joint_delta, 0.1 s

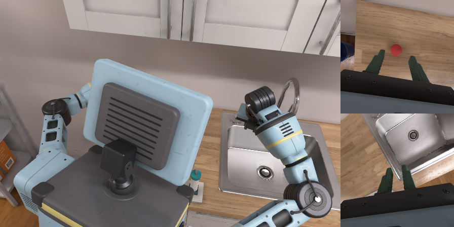R joints 122 42 -72 93 -94 103 49, 548 -246 309, 34 0 -94, 1 -100 1, 22. L joints 103 49 -85 77 -108 73 42, 643 381 75, 36 8 -93, 21 -98 0, 56. Torso joints 466. Base. Camera -195 -261 1040, 64 31 -70, 45 -89 2

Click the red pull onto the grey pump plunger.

R500500500499500500500500 L492496498492496490498500 B500500500
